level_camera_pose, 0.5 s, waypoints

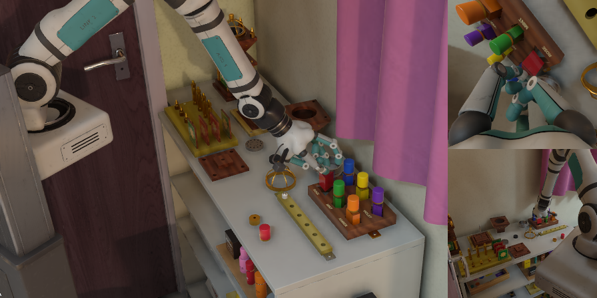R 164 1019 1421, 62 78 -5, -8 13 99, 14, tips 0 -12 145, -22 7 87, -9 -14 111, -8 14 148, -39 -13 146. Base. Camera 1115, -4 55 83, 100 8 0
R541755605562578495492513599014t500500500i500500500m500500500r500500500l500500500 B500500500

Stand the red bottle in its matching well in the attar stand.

R541757605563578500487510599001t500505497i501499506m498498493r504491496
